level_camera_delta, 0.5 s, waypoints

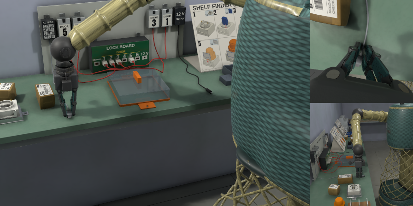R -307 762 1404, 0 100 0, 97 0 24, 17. Camera 780, 0 46 89, 100 -1 0

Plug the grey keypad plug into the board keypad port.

R501454507500500500483
